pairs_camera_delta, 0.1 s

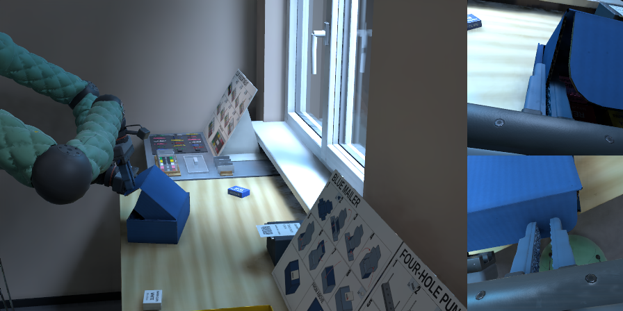R -280 77 1936, 24 93 27, -8 30 -95, 14. L -223 94 2098, 97 25 -3, -11 32 -94, 2. Base. Camera 798, 0 -95 -30

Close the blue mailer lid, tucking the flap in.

R: position x=+8 y=+30 z=+7 rotation rx=+0.4 ry=-2.2 rz=+6.9 grip=+1 | L: position x=+0 y=+1 z=+1 rotation rx=-0.1 ry=-0.2 rz=-0.3 grip=-2
